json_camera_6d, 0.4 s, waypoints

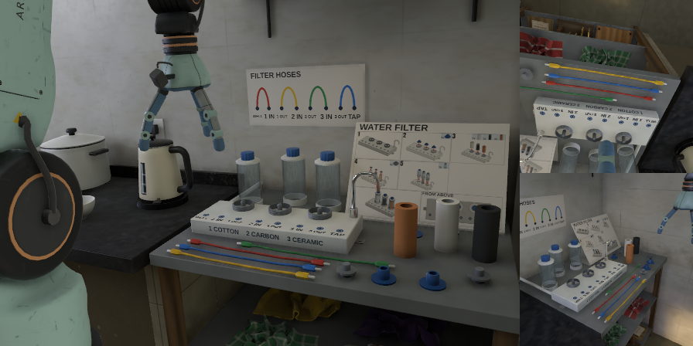R -126 -62 795, 6 96 27, -70 -15 70, 142, tips 0 -82 147, 71 41 147, -71 41 147. Base. Camera 495, -6 -96 -27
{"arm": {"position": [-0.126, -0.062, 0.795], "rotation": [-0.716, 0.234, -0.658, -0.695, -0.154, 0.702], "gripper": 0.142, "thumb": [0.000, -0.082, 0.147], "index": [0.071, 0.041, 0.147], "middle": [-0.071, 0.041, 0.147]}, "base": [0.000, 0.000, 0.000]}

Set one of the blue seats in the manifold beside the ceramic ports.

{"arm": {"position": [-0.126, -0.063, 0.800], "rotation": [-0.716, 0.229, -0.660, -0.695, -0.149, 0.703], "gripper": 0.142, "thumb": [0.000, -0.082, 0.147], "index": [0.071, 0.041, 0.147], "middle": [-0.071, 0.041, 0.147]}, "base": [0.083, 0.044, 0.002]}
